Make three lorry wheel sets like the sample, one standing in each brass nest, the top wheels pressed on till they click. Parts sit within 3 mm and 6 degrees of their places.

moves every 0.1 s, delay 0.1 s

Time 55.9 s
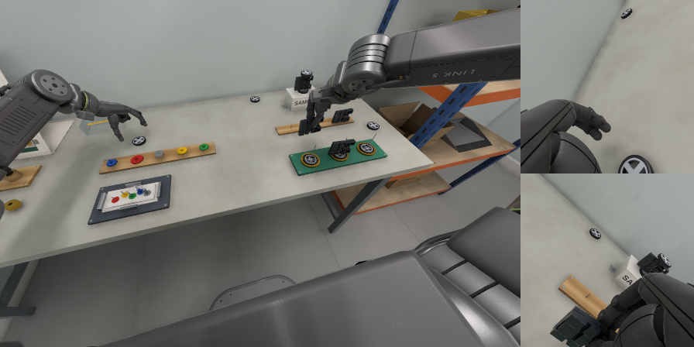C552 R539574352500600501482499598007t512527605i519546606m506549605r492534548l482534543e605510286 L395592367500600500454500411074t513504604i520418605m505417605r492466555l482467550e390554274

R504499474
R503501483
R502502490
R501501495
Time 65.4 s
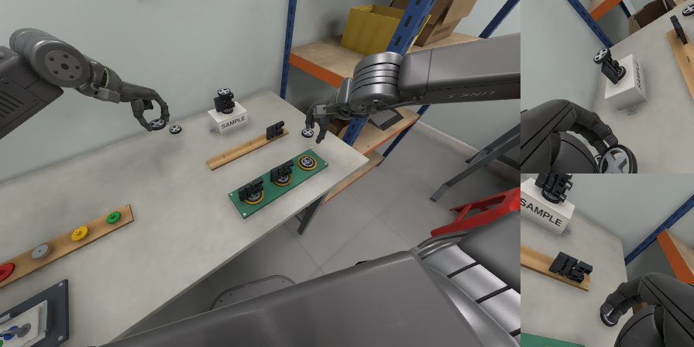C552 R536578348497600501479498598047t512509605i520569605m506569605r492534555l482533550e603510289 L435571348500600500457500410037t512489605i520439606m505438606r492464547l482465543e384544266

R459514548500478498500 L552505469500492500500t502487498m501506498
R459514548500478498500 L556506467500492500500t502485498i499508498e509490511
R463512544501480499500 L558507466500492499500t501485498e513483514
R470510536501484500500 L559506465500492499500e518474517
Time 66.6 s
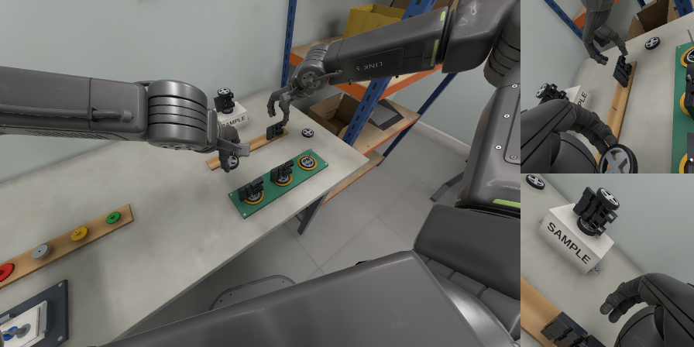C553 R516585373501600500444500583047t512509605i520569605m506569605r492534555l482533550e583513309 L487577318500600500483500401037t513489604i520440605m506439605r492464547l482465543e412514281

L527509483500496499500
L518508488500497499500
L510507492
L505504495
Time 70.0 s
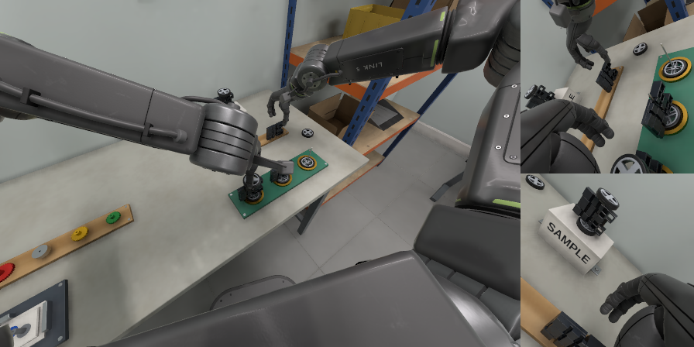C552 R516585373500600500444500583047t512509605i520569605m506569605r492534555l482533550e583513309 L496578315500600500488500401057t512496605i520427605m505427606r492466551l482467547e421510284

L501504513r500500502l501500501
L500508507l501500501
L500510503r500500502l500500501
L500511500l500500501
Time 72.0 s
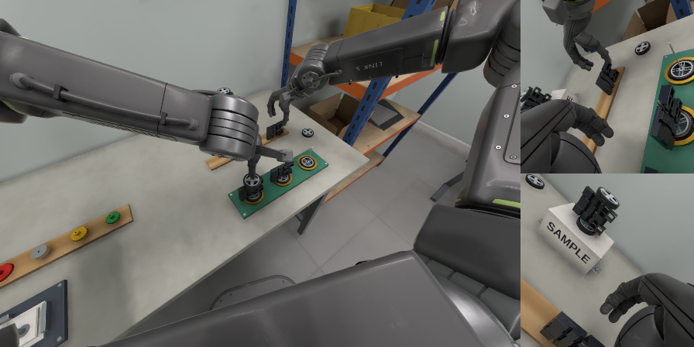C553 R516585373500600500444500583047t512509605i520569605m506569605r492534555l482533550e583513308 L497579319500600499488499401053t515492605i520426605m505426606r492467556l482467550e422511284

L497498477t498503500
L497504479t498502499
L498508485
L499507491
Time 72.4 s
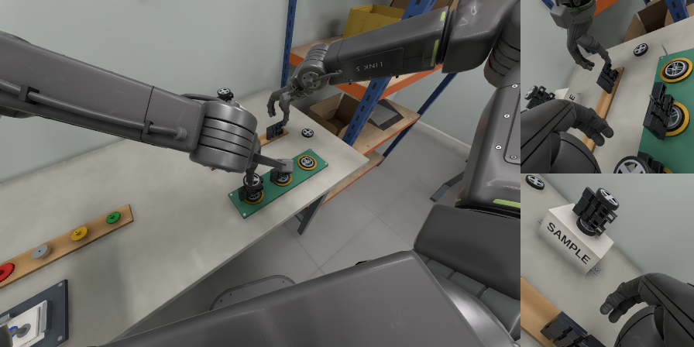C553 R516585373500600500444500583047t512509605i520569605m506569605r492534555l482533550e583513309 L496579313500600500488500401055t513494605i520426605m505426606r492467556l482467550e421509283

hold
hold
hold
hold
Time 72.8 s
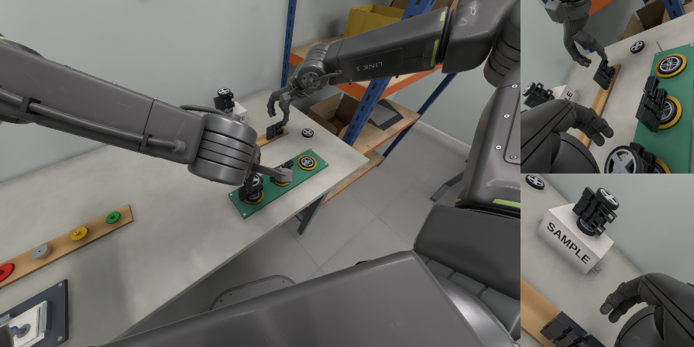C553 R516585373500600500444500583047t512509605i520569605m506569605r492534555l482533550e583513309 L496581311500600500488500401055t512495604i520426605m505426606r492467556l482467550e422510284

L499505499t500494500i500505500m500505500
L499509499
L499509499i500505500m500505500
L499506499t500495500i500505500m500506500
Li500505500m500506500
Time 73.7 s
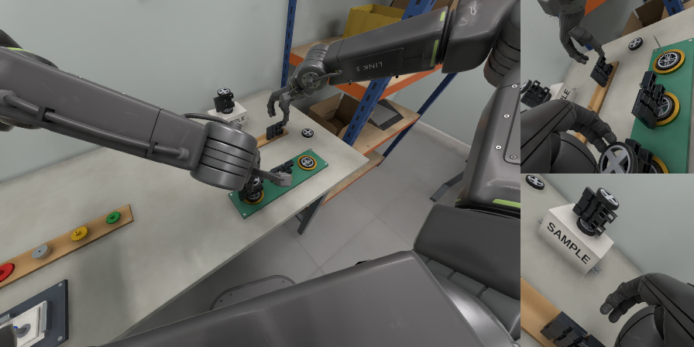C553 R516585373500600500444500583047t512509605i520569605m506569605r492534555l482533550e583513309 L496584311500600500488500401040t512489604i520437606m505436605r492467556l482467550e422511285

L499495499t501488499i499503499m500506499r500500497l500500498
Lt501490499m500505499l501500498
Lt500491499i500504500r500500497l501500498
Lm500505499l501500498
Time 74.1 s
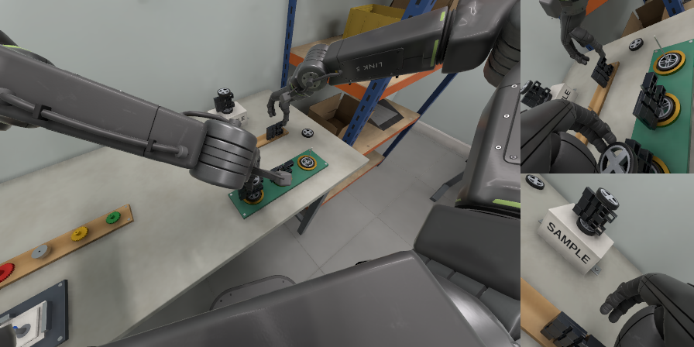C553 R516585373500600500444500583047t512509605i520569605m506569605r492534555l482533550e583513309 L496582311500600500488500401038t513487604i520436605m505436605r492467553l482467548e422511284

Lr500500498l500500498
Lr500500498l500500498
hold
R499500498t500503500i500497500m500497500 Lt500494499i499503499m500504499r500500499
R498504498t500505500i500495500m500495500 L500501499500498500500t500498500i500501500m500501500
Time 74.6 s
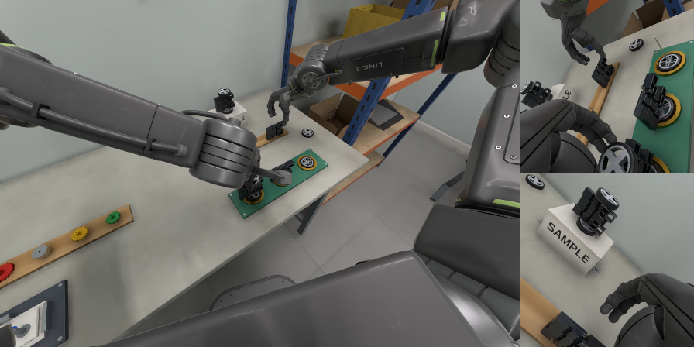C553 R516585373500600500444500583047t512509605i520569605m506569605r492534555l482533550e583513309 L496582311500600500488500401038t513487604i520436605m506436605r492467550l482467545e422511284

R498509498500499500500t500505500i500495500m500495500 L500503499500496500500t500501500i500499500m500499500r500500501l500500501
R498514498t500505500i500495500m500495500 L500503499500496500500t500501500i500498500m500498500
R498516498t500504500i500496500m500495500 Lt500502500i500498500m500498500
R498516498t500504500i500496500m500495500 Lt500502500i500497500m500498500
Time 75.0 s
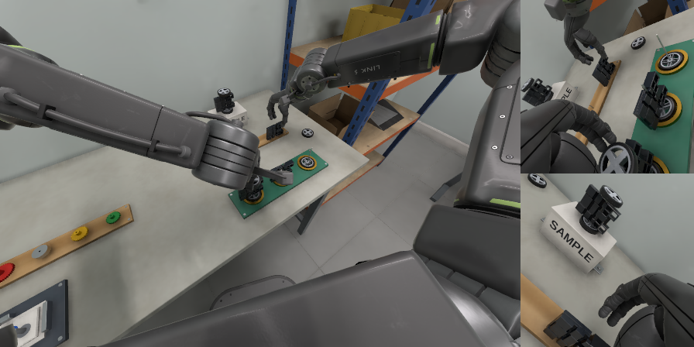C553 R515588373500600500443500582035t513515605i520563605m506563605r492534555l482533550e582514310 L496583311500600500491500400042t512489604i520435605m506434605r492467551l482467546e423511285

R498513499t500504500i500496500m500495500 Lt500505500i500493500m500494500r500500501
R498510499t500504500i500496500m500495500 Lt500510500i500489500m500489500r500500502l500500501
R499507499t500505500i500496500m500495500 Lt500514500i500486500m500485500l500500503
Rt500505500i500496500m500495500 Lt500510500
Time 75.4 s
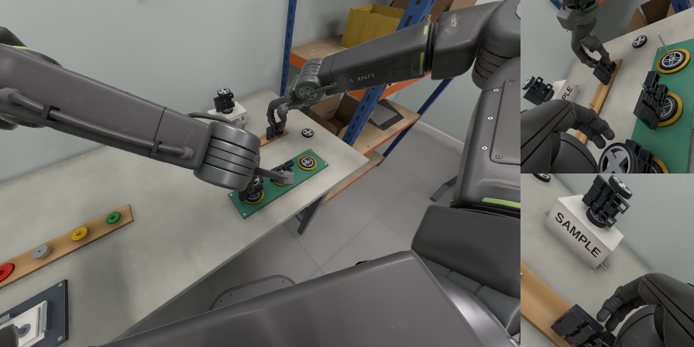C553 R515592373500600500443500582025t513520605i520558605m506556605r492534555l482533550e581515311 L496583311500600500492500400058t512496605i520425606m506426606r492467553l482467547e423511285

Rt500505500i500496500m500495500 Lr500500502
Rt500505500i500496500m500495500 Ll500500501
Rt500505500i500496500m500495500 Ll500500501
Rt500505500i500496500m500494500 Lr499499501
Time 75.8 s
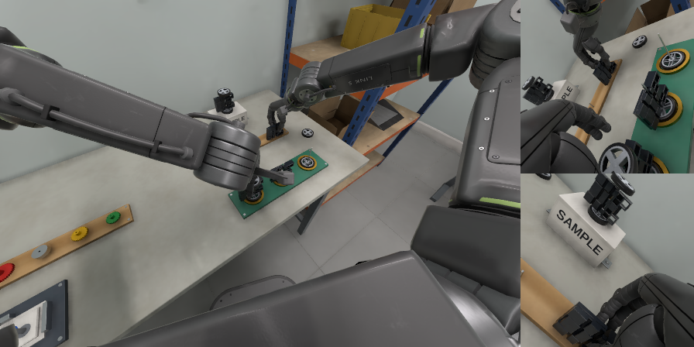C553 R515593373500600500443500582013t513526605i520553605m506550606r492534555l482533550e580516311 L496583311500600500492500400074t512504604i520418605m506417606r492467555l482467549e423511285

Rt500500499i500496500m500499499
Rt500500499i500496500
Ri500495500
Ri500495500
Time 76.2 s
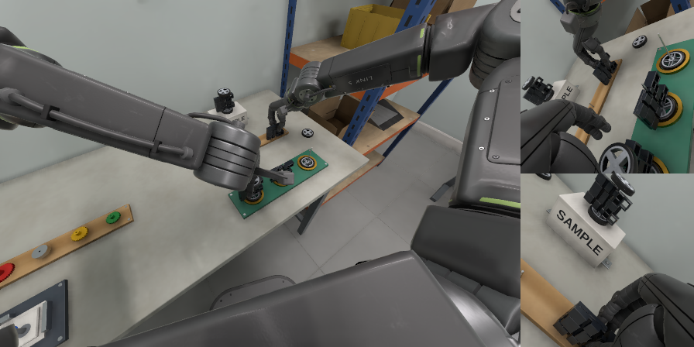C553 R515593373500600500443500582011t513525604i520548605m506549605r492534555l482533550e580516311 L496583311500600500492500400074t512504604i520418605m506417606r491466555l482467550e423511285

Rt500503500i500499500m500499500
Rt501511497i499497498m499496498r500500499l501500499
Rt502518494i498494497m499493497r500500497l501500498
R500494498t502518493i498492496m499492496 L499495499
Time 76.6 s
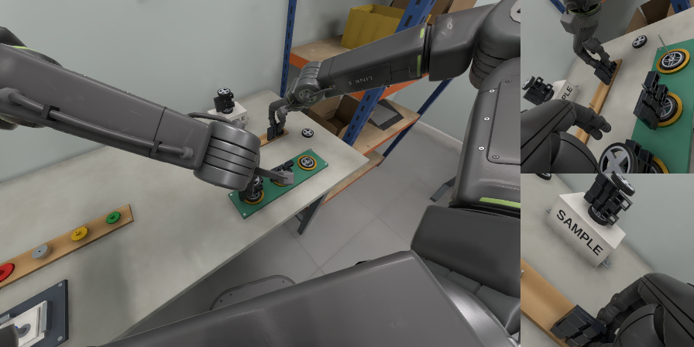C553 R515593373500600500443500582009t513527604i520547605m505549605r492534555l482533549e580516311 L496583311500600500492500400074t512504604i520418605m506417606r491466555l482467550e423511285

R500485498t502517494m500491496l501500498 L499486499e500488492
R503475493i499491496r500500498l500500498 L494477503e497478483
R508467484t501516495r500500498 L487472511e489478478
R516465472500501500500r500500498l500500498 L476474521500501500500e477488479
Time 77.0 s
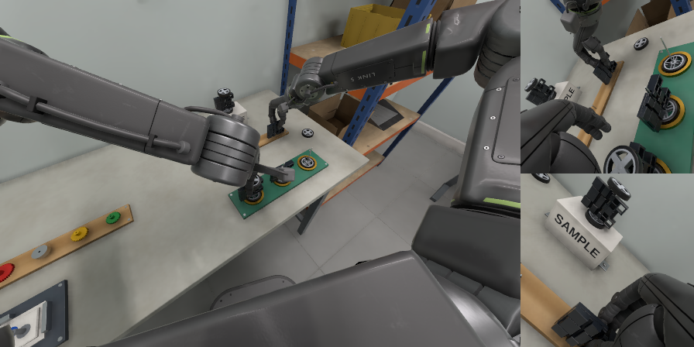C553 R515588372500600500443500582007t513528604i520547605m506548605r492534552l483533547e583513308 L495579312500600500492500400074t512504604i520418605m506417606r491466555l482467550e422506281

R524468460500502500500 L466480531500502500500
R530473451500503500500t501517494i498493497r500500498l500501498 L460487537
R534477446500503500500 L460493537501502500500e465520493
R534481446500503500500e549509457 L465495532501502500500
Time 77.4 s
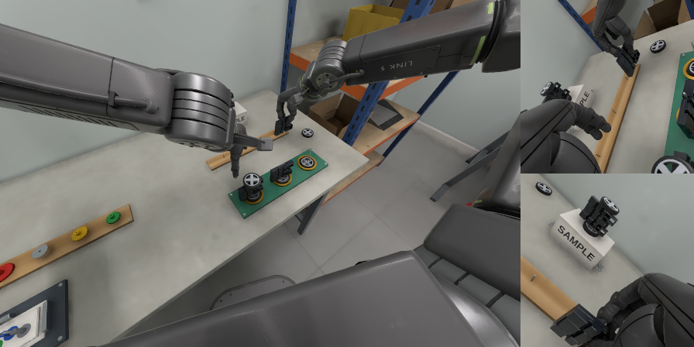C553 R523578360500600501445499583007t513527604i520546605m506548605r492533550l482533544e596510297 L485573322500600499490499400074t512504604i520418605m506417606r491466555l482467550e412508276

R531483449r499501499l500501499 L472497525
R526488456499502500500 L479498519
R520493465 L485499513
R515498474499501499500r500501499l500501499 L491499508
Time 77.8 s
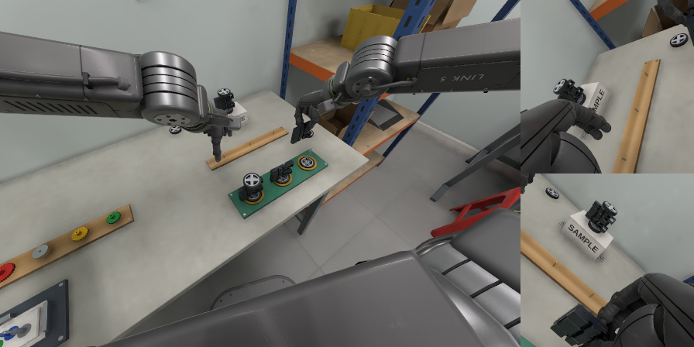C552 R533574345499600501447499585007t513527604i520546605m506548605r491534548l482534543e609515285 L477572330500600500489500401074t512504604i520418605m506417606r491466555l482467550e406512275

R510500482499501499500 L495499503
R506501489
hold
hold
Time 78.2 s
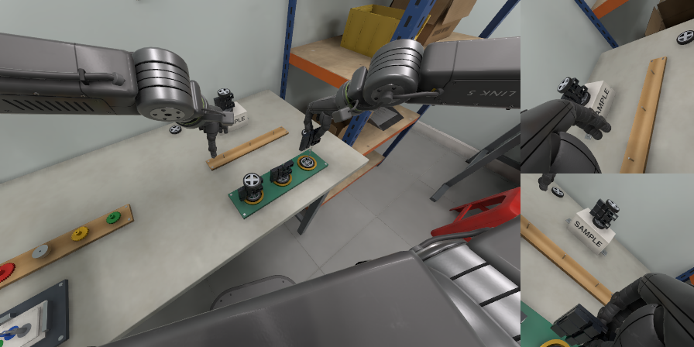C552 R536574340500600501448500585007t513527604i520546605m506548605r492535548l482535543e613519281 L475572332500600500489500401074t512504604i520418605m506417606r491466555l482467550e405512275

Rt502517493r500501499
hold
L500499499500501500500
hold
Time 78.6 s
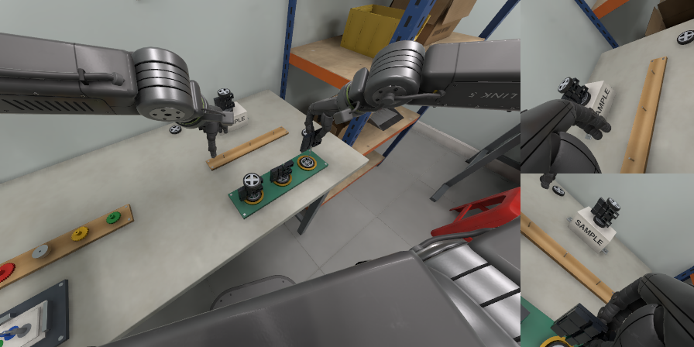C552 R536574340500600500448500585007t513528604i520547605m506549605r492536547l482535543e613519281 L475572332500600500489500401074t512504604i520418605m506417606r491466555l482467550e405512275

hold
L499500499500500500500
R500500498502500500500
R502500498504499500500
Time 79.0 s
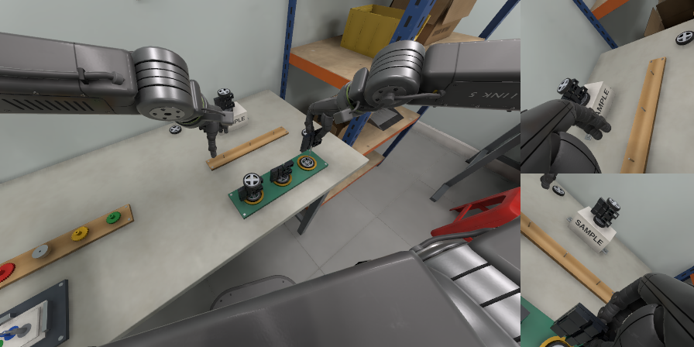C552 R536574340500600501448500585007t513528604i520547605m506549605r492536547l482535542e613519281 L475572332500600500488500401074t512504604i520418605m506417606r491466555l482467550e405512275

R502501498506499500500
R502502498
R501504499
R500505499
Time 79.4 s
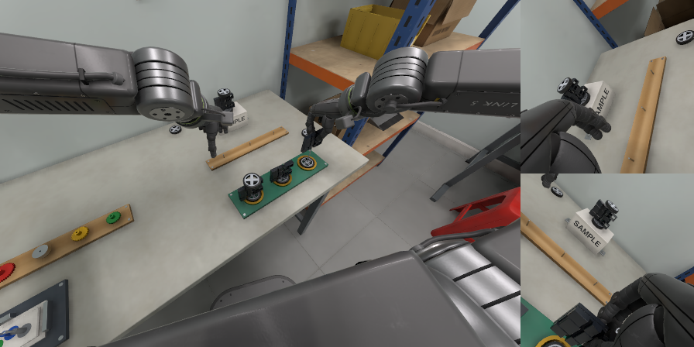C552 R537575340500600505447495585007t513528604i520547605m506549605r492536547l482535542e614521280 L475572332500600500488500401074t512504604i520418605m506417606r491466555l482467550e405512275

R499506499
R499506499
R499505499
hold
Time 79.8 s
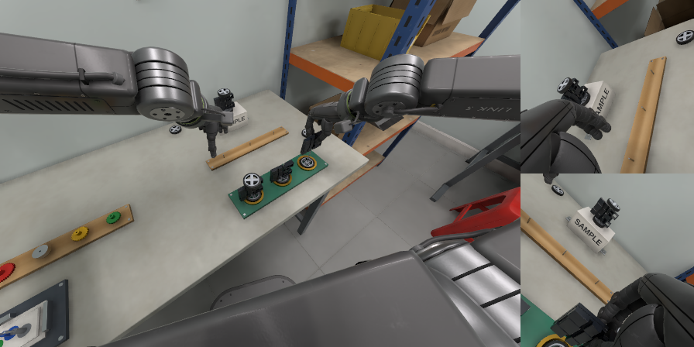C552 R537577340500600506447495585007t513528604i520547605m506549605r492536547l482535542e614522281 L475572332500600500488500401074t512504604i520418605m506417606r491466555l482467550e405512275

Rt503517495
hold
R500499498
hold
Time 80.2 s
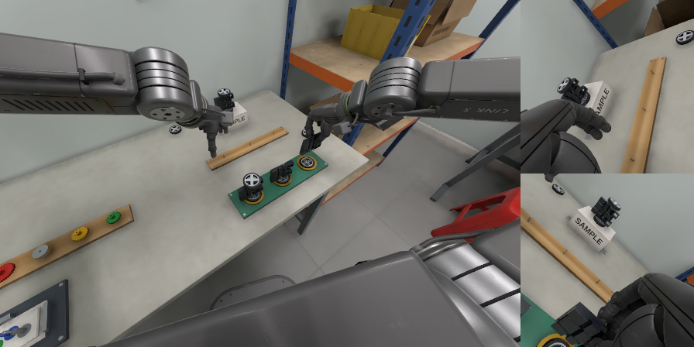C552 R537577340500600506447495585007t514528604i520547605m506548605r492536547l482535542e614522281 L475572332500600500488500401074t512504604i520418605m506417606r491466555l482467550e405512275

hold
R500508499
R499517499
R499526499
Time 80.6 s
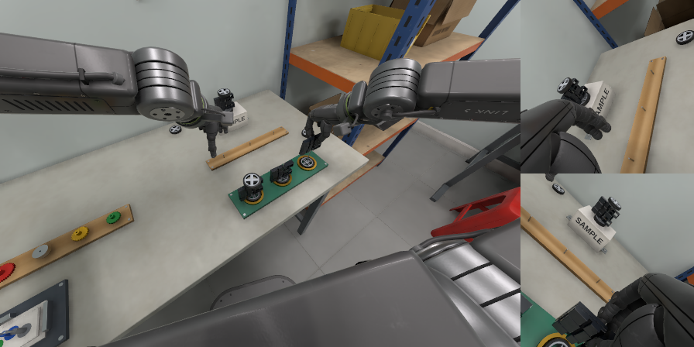C552 R537579340500600506447495585007t514528605i520547605m506548605r492536547l482535542e614522282 L475572332500600500488500401074t512504604i520418605m506417606r491466555l482467550e405512275

R499530499t501517493
R500527499
R500521498
R500514498
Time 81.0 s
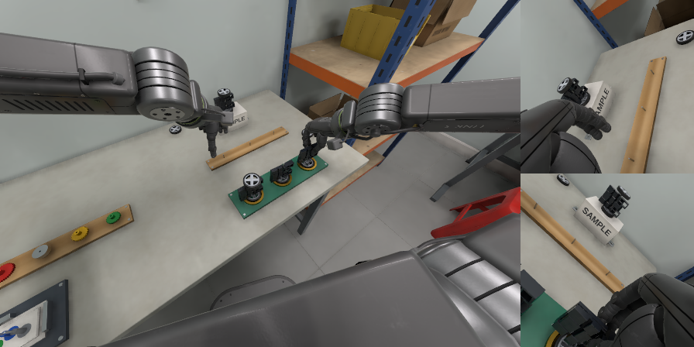C552 R537588340500600506447495585007t514528604i520547605m506548605r492536547l482535542e614525284 L475572332500600500488500401074t512504604i520418605m506417606r491466555l482467550e405512275

R500509498
hold
hold
hold
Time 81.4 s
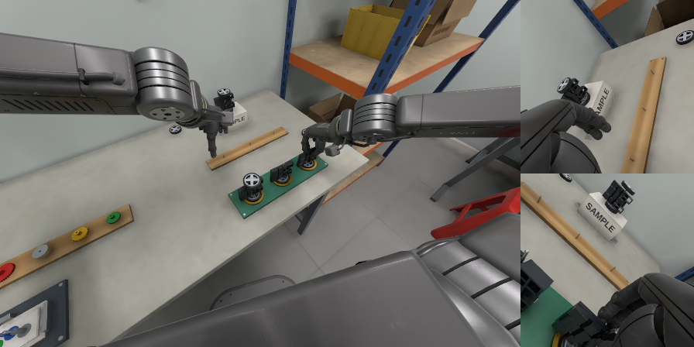C552 R537590339500600506447495585007t514528604i520547605m506548605r492536547l482535542e614526285 L475572332500600500488500401074t512504604i520418605m506417606r491466555l482467550e405512275

R499499499
hold
Rt500517494
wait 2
Rt500509498i499496499m499495498 L492502505
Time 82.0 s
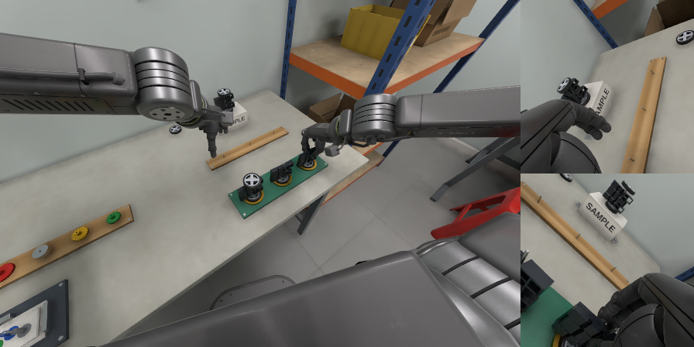C552 R537590340500600506447495585007t514528604i520547605m506548605r492536547l482535542e614526285 L475572332500600500488500401074t512504604i520418605m506417606r491466555l482467550e405512275

R500499499500499500500t501500500i500501500m500499500 L484505513
Rt500499500m500501500 L473509523
R499498499500500499500t500499500i500502500m500502500 L464512531
R499494499t500499500i500502500m500502500 L456515539e486520500
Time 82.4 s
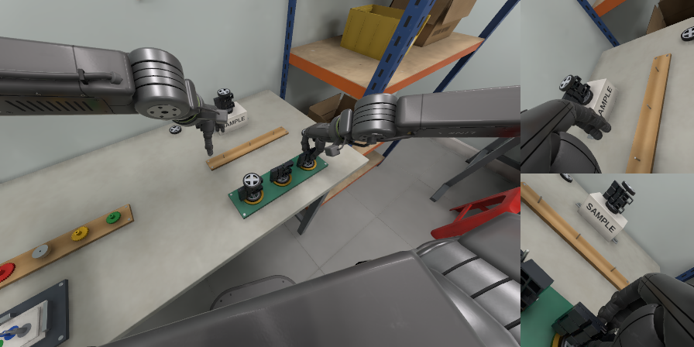C552 R537590340500600506447495584011t514526605i520548605m506549605r492536547l482535542e614526285 L470574337500600500488500401074t512504604i520418605m506417606r491466555l482467550e402516275

R499489499t500498500i500503500m500503500 L451517544e487522501
R500479501499501500500t500492500i500510500m500509500r500499503l500499503 L448518547e490522503
R500471505499502500500t499487500i500515500m500514500 L446519548e492524505
R501467518498506500500t499484500i500518500m500517500r500499506l501498505 L446519548e495524507
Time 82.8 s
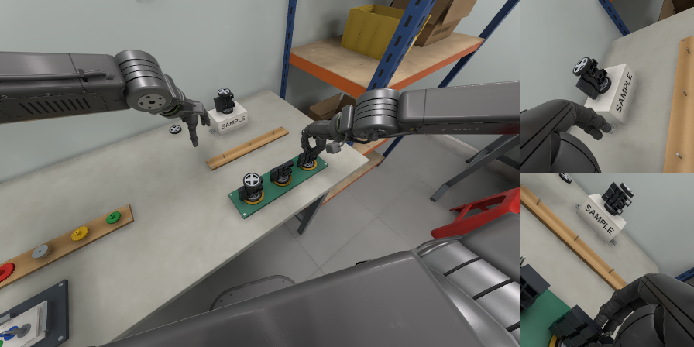C552 R537586340501600505447496585022t514521605i520555605m506556605r492535548l482535544e614523284 L456579351500600499488499401074t512504604i520418605m506417606r491466555l482467550e398523276

R501468532498511500500t499482500i500518500m500518500r500500503l500500503 L445520548e499526511
R501474544498515501500t500482500i500518500m499518500r500500502l500500502 L445520548e503526514
R501479550498517501500t500488500r500500502l500500501 L446520548
R501484549498516501500l500500501 L451518544
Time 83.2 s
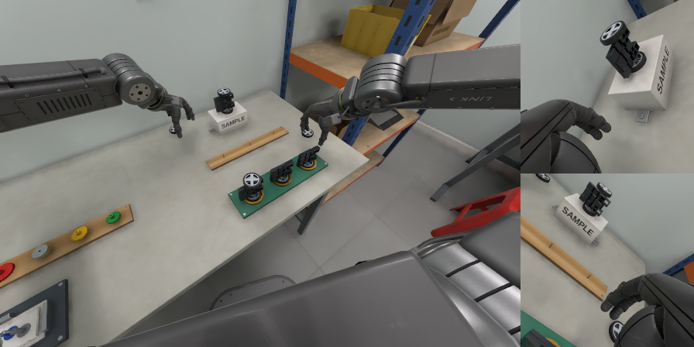C552 R538577350501600502458498591067t513499605i520579605m506579605r492535552l482534548e607514287 L439585366500600499488499401074t512504604i520418605m506417606r491466555l482467550e399531279

R501487544499515500500l500500501 L457516538
R501489536500512500500r500500501 L466513531
R501492528500510500500 L473510523
R501494519500507500500 L482507516
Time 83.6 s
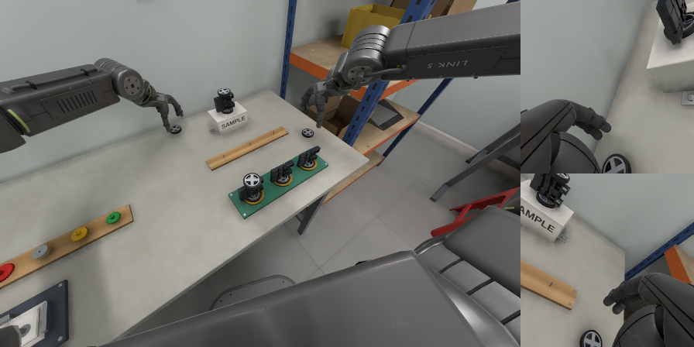C553 R538573363501600500472500596074t513496605i520582605m505582605r492535554l482534549e599509293 L425591378500600499488499401074t512504604i520418605m506417606r491466555l482467550e402539284

R501496512r500499501l501499501 L488504510
L494502505
R500498502501501500500 L497501502
hold
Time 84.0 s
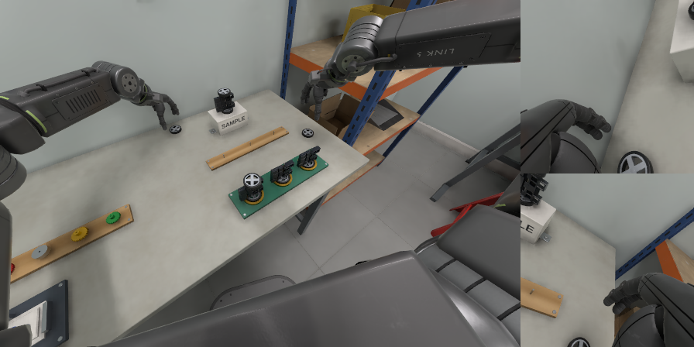C553 R538572368500600500477500597074t513496605i520582605m505582605r492534555l482533550e597509294 L422592382500600500488500401074t512504604i520418605m506417606r491466555l482467550e404541286

hold
hold
L500504499t500497500i500502500m500502500
L501510499t500495500i500505500m500504500
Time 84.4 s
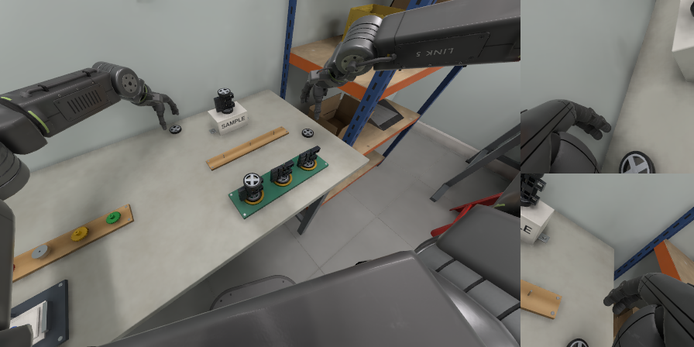C553 R538572368500600500477500597074t513496605i520582605m505582605r492534555l482533550e597508294 L421593382500600500488500401074t512504604i520418605m506417606r491466555l482467550e404542286

L501517499t500495500m500504500
L501520498t500495500i500504500m500505500
L501520498t500495500i500504500m500505500
L500517498t500495500i500504500m500505500
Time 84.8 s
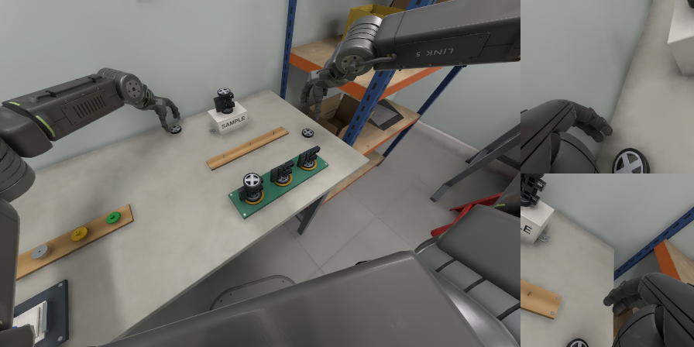C553 R538572368500600500477500597074t513496605i520582605m505582605r492534555l482533550e597508294 L422598382500600500488500401062t512498605i520424605m506423605r491466555l482467550e404544286

L500512499t500496500i500504500m500505500
L500508499t500496500i500505500m500505500
L500504499t500496500m500505500
Lt500496500i500505500m500505500
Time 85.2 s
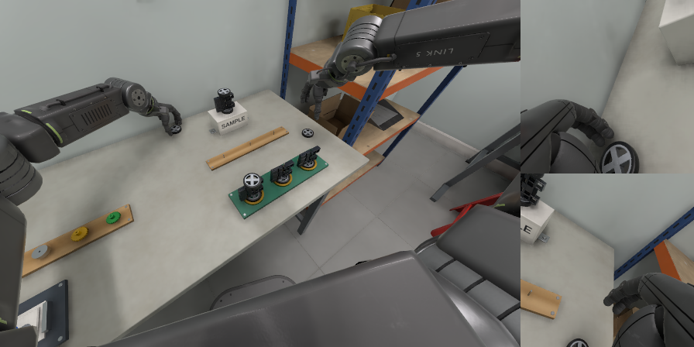C553 R538572368500600500477500597074t513496605i520582605m505582605r492534555l482533550e597508294 L422602382500600500488500401051t512492605i520429605m506429606r491466555l482467550e404546287

Lt500496500i500505500m500505500
Lt500496500i500505500m500505500
Lt500496500i500505500m500505500
Lt500496500i500505500m500506500
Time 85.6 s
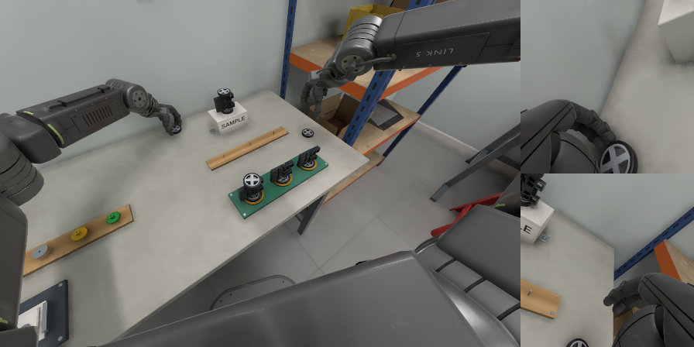C553 R538572368500600500477500597074t513496605i520582605m505582605r492534555l482533550e597508294 L422602382500600500488500401040t512488605i520435606m505435606r491466555l482467550e404546287

Lt500501500i500501500m500503500
Lt501487498i499506499m500506498r500500499l500500499
Lt502472493i498512497m499511496r500500497l500500498
Lt504463487i498517495m499516494l501500498
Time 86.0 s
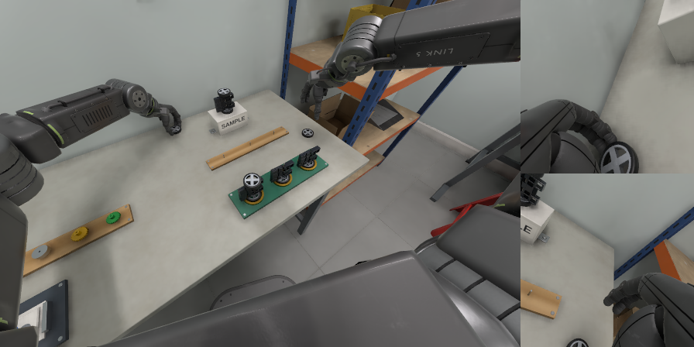C553 R538572368500600500477500597074t513496605i520582605m505582605r492534555l482533550e597508294 L422602382500600500488500401037t512487604i520437605m505437605r491466554l482467549e404546287

Lt503465488r500500498l501499498
Lt503465488i498520495m500517494r500500498l501499498
R500500500 L501498498t502473493i498516497m500514496r500500498
R502507502 L504491496t502482496i499511498m501510497r500500498l500500498e501492501
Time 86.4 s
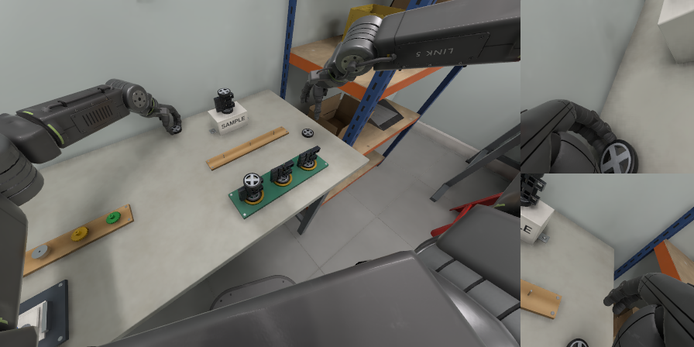C553 R538572368500600500477500597074t513496605i520582605m505582605r492534555l482533550e597508294 L422602382500600500488500401035t512485604i520437605m505438605r492466551l482466547e404546287

R505515505 L509482493t502484497i499509498m501508498r500500498l500500498
R508525509 L518472488t501486498i499508499m501507499r500500498
R511532513 L527466483t501487498m500506499r500499498l500500498
R512537515 L538466476r500499498
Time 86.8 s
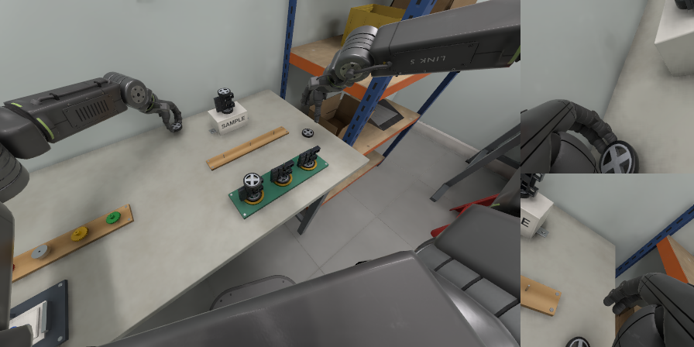C553 R540578371501600500477500597074t513496605i520582605m505582605r492534555l482533550e597511297 L426595380500600500488500401037t512487605i521437605m506437606r492466549l482466544e403540285

R511537515 L546469471t501486498l500499499
R510532512 L553476466t501485498r500499499l500499499e501470493
R508525509 L557484464
R506517506 L560489462
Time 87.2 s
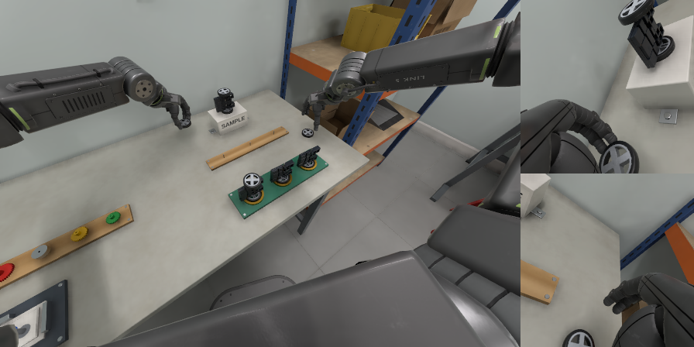C553 R544589375501600500477500597074t513496605i520582605m505582605r492534555l482533550e596515301 L442587370500600501488501401037t512487605i521437606m505437606r492465547l482465543e402531282

R504511504 L561492462
L561492462
L561492462e519481506
Re501504502 L560493462e523481507
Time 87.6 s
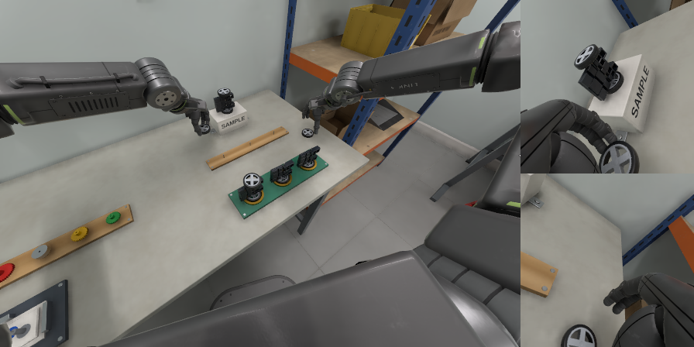C553 R545592377500600500477500597074t513496605i520582605m505582605r492534555l482533550e595517302 L461585359500600500488500401037t512487605i521437606m505437606r492465547l482465543e406524282

L560492462
L560493462
L560493462
L560493462e536485511
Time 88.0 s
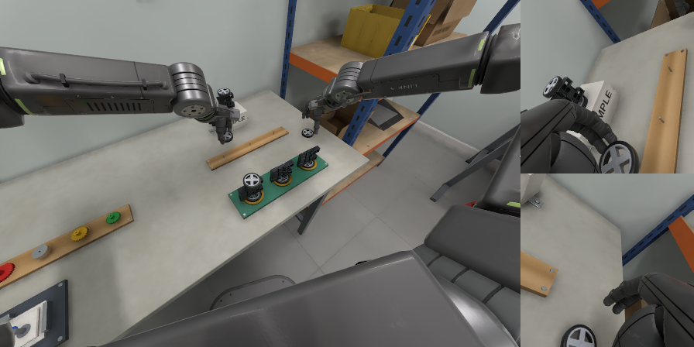C553 R545592377500600500477500597074t513496605i520582605m505582605r492534555l482533550e596517302 L480582347500600500488500401037t512487605i521437606m505437606r492465547l482465543e414519285

L560492462t502486498r500499499e540485510
L560492463e543486510
L559493463e545488509
R499499499 L554494466
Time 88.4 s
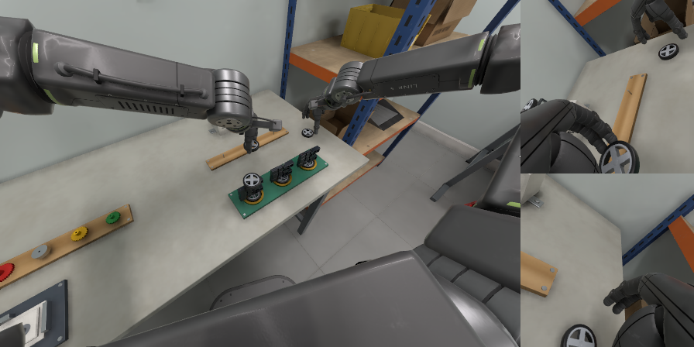C553 R545592377500600500477500597074t513496605i520582605m505582605r492534555l482533550e596517302 L499580336500600500488500401037t513487605i521437606m505437606r492464547l482465543e427514288

L547496469
L538499475
L529502480
L520504486
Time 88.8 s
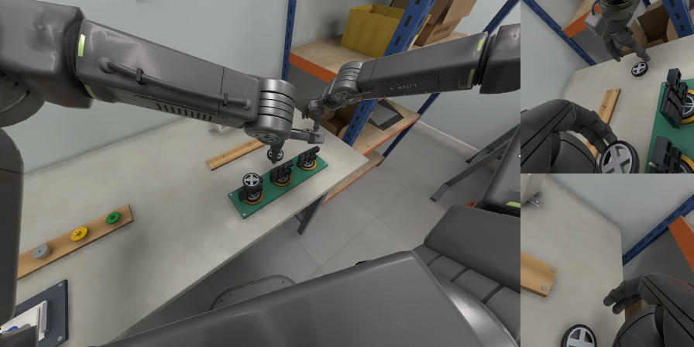C553 R544592377500600500477500597074t513496605i520582605m505582605r492534555l482533550e595517302 L512580328500600500488500401037t513487605i521437606m505437606r492464547l482465543e438512290

L512504491e511507505
L506503495
hold
hold
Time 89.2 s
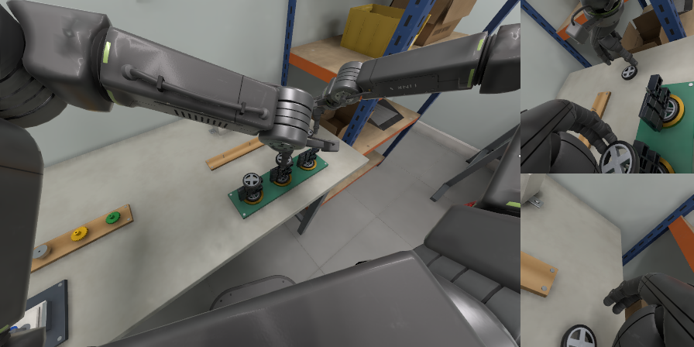C553 R544592377500600500477500597074t513496605i520582605m505582605r492534555l482533550e595517302 L516581326500600500488500401037t513487605i521437606m505437606r492464547l482465543e441513291

hold
hold
Lt500486498
hold
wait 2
